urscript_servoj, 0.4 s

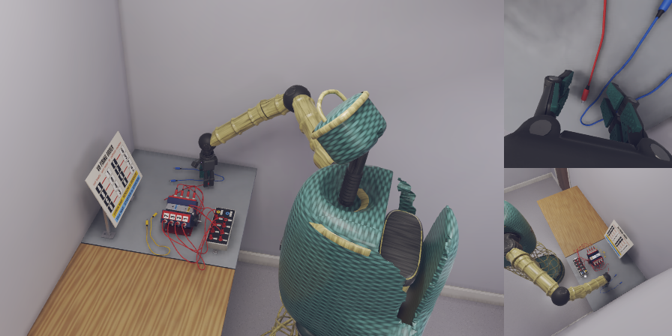R joints 96 60 44 82 101 50 -24, 727 -584 41, 1 0 -100, 65 -76 0, 60. Torso joints 821. Base. Camera 56 934 1534, 21 -73 -65, -94 -34 8
servoj([1.6797, 1.0396, 0.7653, 1.4251, 1.7660, 0.8717, -0.4218])
rq_move(118)
set_torso([0.821])
set_base([0.000, 0.000, 0.0000])

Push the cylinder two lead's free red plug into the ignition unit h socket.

servoj([1.6608, 1.0280, 0.7672, 1.4085, 1.7753, 0.8581, -0.4057])
rq_move(205)
set_base([0.000, 0.000, -0.0002])
